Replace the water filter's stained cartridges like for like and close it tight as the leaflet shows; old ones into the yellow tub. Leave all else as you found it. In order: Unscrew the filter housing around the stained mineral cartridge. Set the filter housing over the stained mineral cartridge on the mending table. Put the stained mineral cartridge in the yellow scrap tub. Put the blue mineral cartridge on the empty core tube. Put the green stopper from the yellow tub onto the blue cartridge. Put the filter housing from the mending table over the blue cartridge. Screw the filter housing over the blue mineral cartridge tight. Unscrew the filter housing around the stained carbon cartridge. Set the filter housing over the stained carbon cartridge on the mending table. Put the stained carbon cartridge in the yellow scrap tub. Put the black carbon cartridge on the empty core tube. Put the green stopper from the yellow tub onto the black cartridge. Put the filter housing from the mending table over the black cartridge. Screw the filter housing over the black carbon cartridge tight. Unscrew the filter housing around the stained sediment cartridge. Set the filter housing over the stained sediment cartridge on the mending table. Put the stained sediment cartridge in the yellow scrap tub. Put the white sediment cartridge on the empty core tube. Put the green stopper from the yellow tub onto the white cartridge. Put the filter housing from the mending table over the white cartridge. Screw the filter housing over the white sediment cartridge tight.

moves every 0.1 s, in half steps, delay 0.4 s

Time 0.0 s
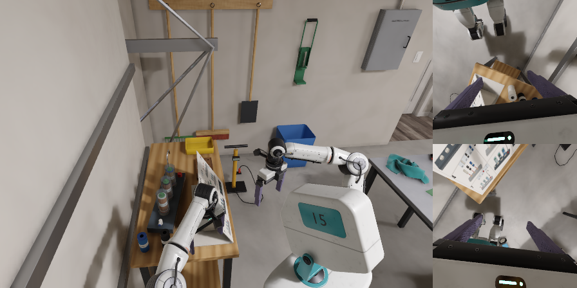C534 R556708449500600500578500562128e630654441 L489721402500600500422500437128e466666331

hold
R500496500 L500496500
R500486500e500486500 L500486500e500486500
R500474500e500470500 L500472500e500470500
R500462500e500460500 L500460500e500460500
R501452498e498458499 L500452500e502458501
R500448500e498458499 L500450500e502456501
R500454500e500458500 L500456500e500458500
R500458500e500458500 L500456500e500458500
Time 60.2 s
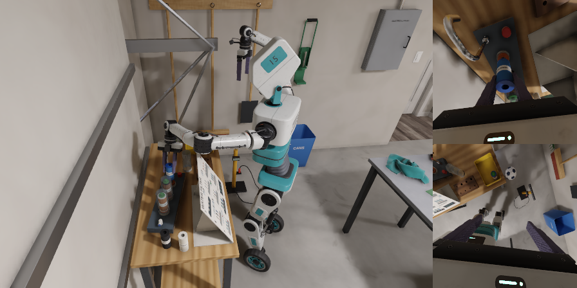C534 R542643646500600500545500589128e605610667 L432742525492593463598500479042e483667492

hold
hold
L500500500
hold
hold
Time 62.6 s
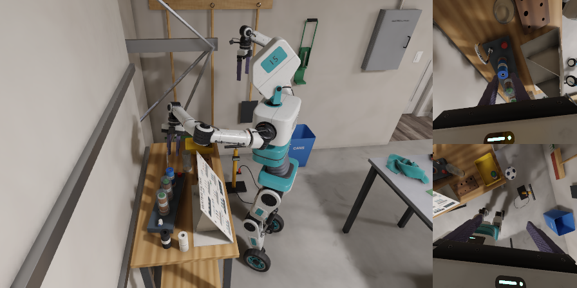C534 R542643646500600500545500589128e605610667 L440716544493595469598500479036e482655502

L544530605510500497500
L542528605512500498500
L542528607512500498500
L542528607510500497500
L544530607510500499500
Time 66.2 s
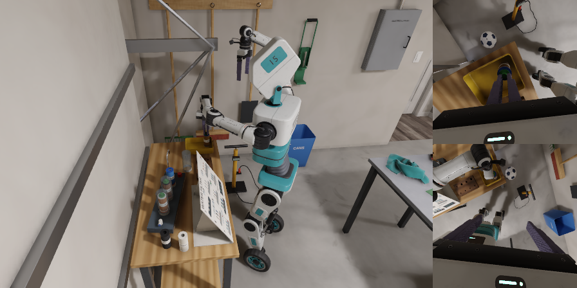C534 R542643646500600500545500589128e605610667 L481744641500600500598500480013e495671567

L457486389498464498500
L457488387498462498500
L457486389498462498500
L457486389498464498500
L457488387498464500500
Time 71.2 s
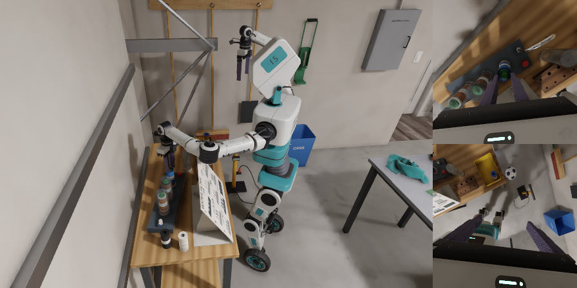C534 R542643645500600500545500589128e605610667 L434730527500600500544500590033e490665477

L535534610500432500500
L537540608500432500500e473496563
L536542606500432500500e477496565
L535542600502436500500e478500568
L529536581502450498500
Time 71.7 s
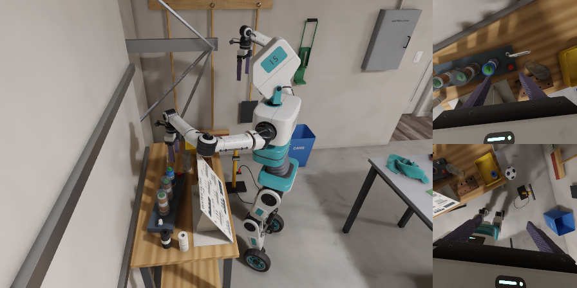C534 R542643646500600500545500589128e605610667 L442725547500600500502500600088e485662488

L519524555502466500500
L508512527502482500500
hold
hold
L500500500500500500500
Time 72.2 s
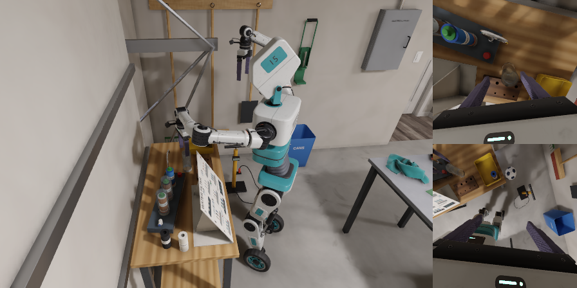C534 R542643646500600500545500589128e605611667 L451735573500600500450501586088e480662505

hold
hold
hold
L498524498
L498552498
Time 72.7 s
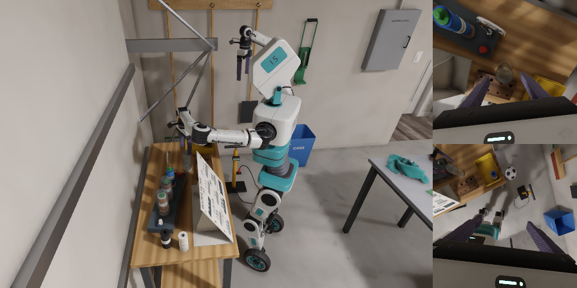C534 R542643645500600500545500589128e605611667 L452736575500600500445500584088e480662506

L500568500
L500568500500500500460
L500550500
L500526500
L500508500
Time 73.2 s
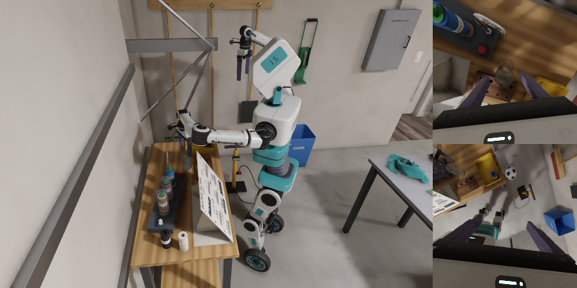C534 R542643646500600500545500589128e605611667 L451744575500600500445500584088e479666506

hold
hold
L500476498
L499446494500496500500
L492416483500486500500
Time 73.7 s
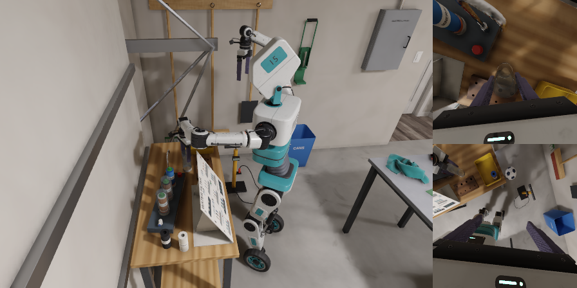C534 R542642645500600500545500589128e605611667 L451753575500600500445500584058e479669507

L487400466500478500500
L481394451500470500500
L480396443500464500500
L478396440498462500500e521458469
L478396440498462500500e519458476
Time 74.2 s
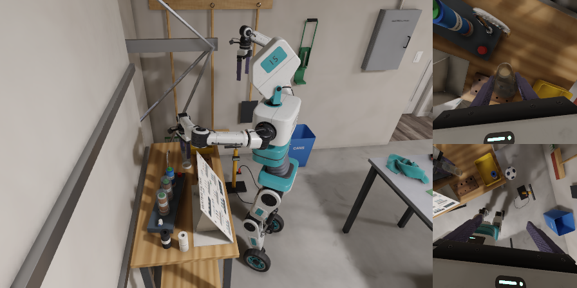C534 R542643646500600500545500589128e605611667 L450739572500600500439500580058e481663502

L478398442498462500500e519462480
L476404440500462500500
L475424434500458500500
L470454425498454500500
L467502417498448500500
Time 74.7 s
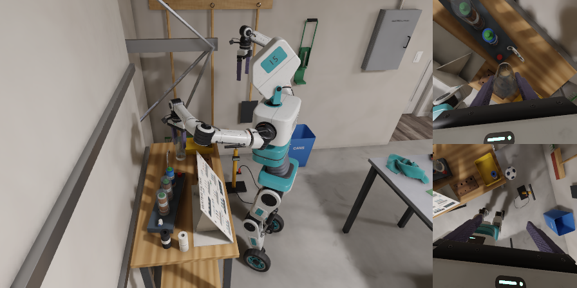C534 R542643646500600500545500589128e605610667 L444711556500600500416500554058e486652493

L469542417500448500500
L475552434500458500500
L482540455498472500500
L493522479498486500500
L499506496
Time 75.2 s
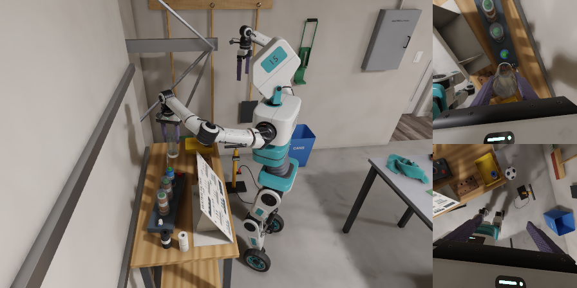C534 R542643646500600500545500589128e605610667 L436700536500600500401500513058e489652485

L500498500500500502500
L500498500
hold
hold
hold
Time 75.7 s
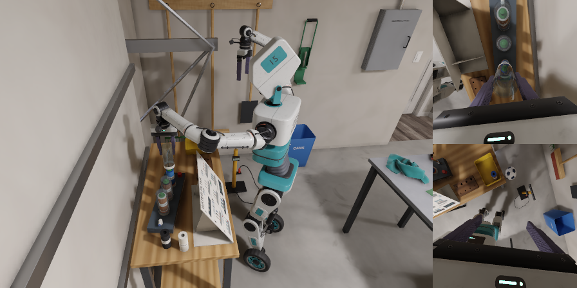C534 R542643646500600500545500589128e605610667 L433707528500600500400500495058e490655482

L500524500
L500550500
L500568500
L500578500e501518490
L500584500e499522492
L500582500e499526492
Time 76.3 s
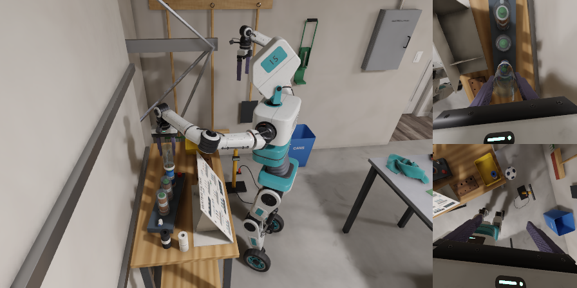C534 R542643646500600500545500589128e605610667 L433712528500600500400500495058e490657481

L500576498
L500566500
L502546500
L502526500
L500510500
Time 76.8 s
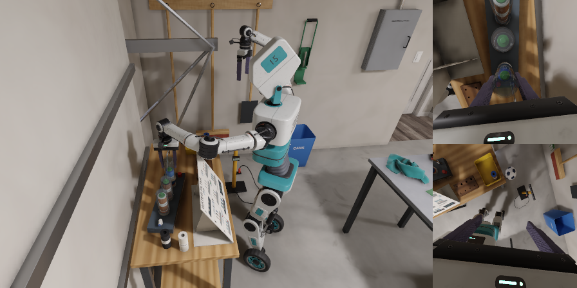C534 R542643645500600500545500589128e605610667 L433734528500600500400500495058e490663479

hold
hold
L500502500500548500500
L500502500500598500500
L500502500500616500500
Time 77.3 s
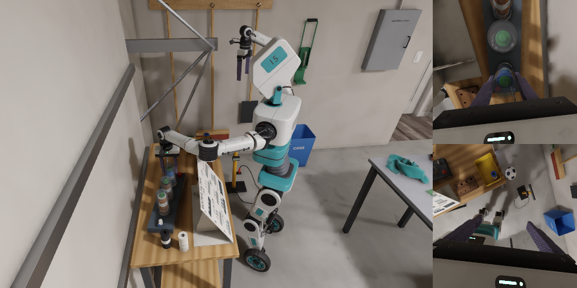C534 R542642645500600500545500589128e605610667 L433741528500600500400500495058e489666479

L500502500500616500500e500500500
L500502500500616498500
L500502500500616498500
L500502500500616500500
L500502500500616500500
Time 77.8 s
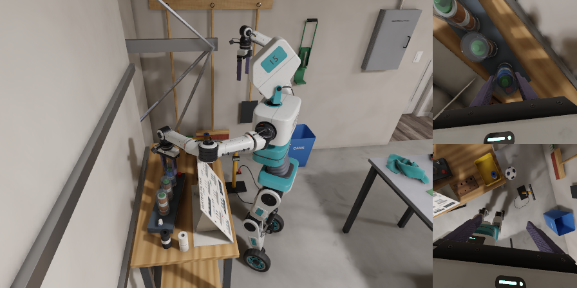C534 R542643646500600500545500589128e605610667 L433741528500600500427500568058e489666479

L500502500500616500500e500500500
L500502500500616500500
L500502498500616500500
L500502498500614500500
L500502498500614500500e500500500
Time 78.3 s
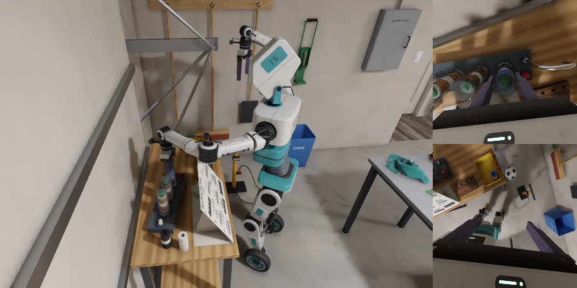C534 R542643646500600500545500589128e605610667 L433741528500600500528500596058e489668478

L500502498500616500500
L500502498500616500500
L500502498500616500500
L498502498500616500500e500500500
L498502498500616500500
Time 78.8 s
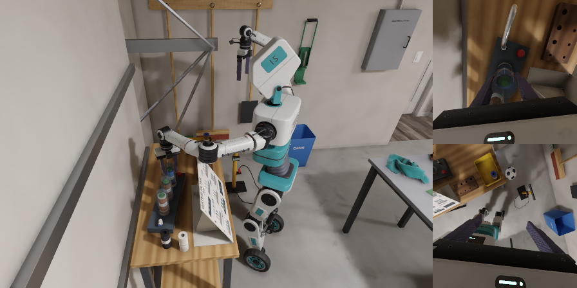C534 R542643646500600500545500589128e605610667 L433741528500600500598500519058e489668478

L498502498500616500500
L498502498500616500500
L498502498500616500500e502498498
L498502500500608500510
L498502500500570500500
